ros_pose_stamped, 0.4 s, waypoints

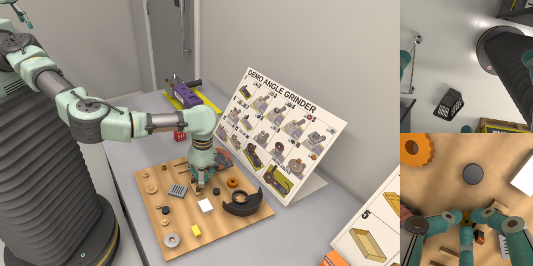R 32 -779 29, 0 0 -100, -71 71 0, 13, tips 0 -15 147, 13 7 147, -12 7 147. L 392 226 338, 0 0 -100, 0 -100 0, 142, tips 0 82 147, 71 -41 147, -71 -41 147. Base. Camera -517 -955 663, 75 25 -61, 32 -95 0
right_pose: {position: {x: 0.0317, y: -0.7792, z: 0.0286}, orientation: {x: 0.383, y: -0.924, z: 0.000, w: 0.002}}
right_gripper: {position: 0.0132}
right_thumb: {thumb_x: 0.0000, thumb_y: -0.0146, thumb_z: 0.1467}
right_index: {index_x: 0.0128, index_y: 0.0073, index_z: 0.1468}
right_middle: {middle_x: -0.0125, middle_y: 0.0072, middle_z: 0.1467}
left_pose: {position: {x: 0.3916, y: 0.2259, z: 0.3381}, orientation: {x: 1.000, y: 0.000, z: -0.001, w: 0.000}}
left_gripper: {position: 0.1421}
left_thumb: {thumb_x: 0.0000, thumb_y: 0.0820, thumb_z: 0.1466}
left_index: {index_x: 0.0711, index_y: -0.0410, index_z: 0.1465}
left_middle: {middle_x: -0.0711, middle_y: -0.0410, middle_z: 0.1465}
base: {forward: 0.0000, left: 0.0000, turn_left: 0.000}

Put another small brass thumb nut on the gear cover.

right_pose: {position: {x: 0.0324, y: -0.7790, z: 0.0511}, orientation: {x: 0.383, y: -0.924, z: 0.000, w: 0.003}}
right_gripper: {position: 0.0005}
right_thumb: {thumb_x: 0.0000, thumb_y: -0.0061, thumb_z: 0.1422}
right_index: {index_x: 0.0011, index_y: 0.0007, index_z: 0.1401}
right_middle: {middle_x: -0.0014, middle_y: 0.0003, middle_z: 0.1402}
left_pose: {position: {x: 0.3915, y: 0.2258, z: 0.3381}, orientation: {x: 1.000, y: 0.000, z: -0.001, w: 0.000}}
base: {forward: -0.0001, left: -0.0001, turn_left: 0.000}
